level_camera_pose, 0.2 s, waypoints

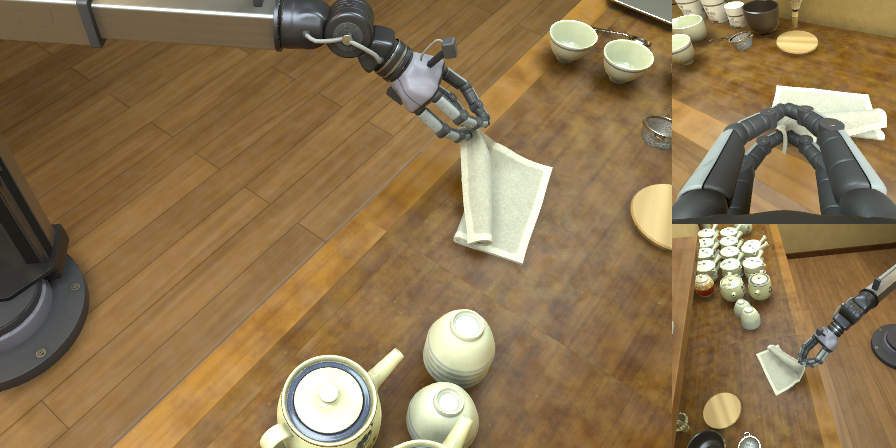R 222 705 747, 80 57 -20, -24 0 -97, 0, tips 18 -3 147, 18 6 149, -18 8 148, -18 -7 148. Camera 791, 1 79 61, 100 -1 0
R555676437580557480476500403000t500500500i500500500m500500500r500500500

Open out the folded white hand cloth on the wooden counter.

R552681441571565474465500406000t500529481i500456467m500457469r500542469
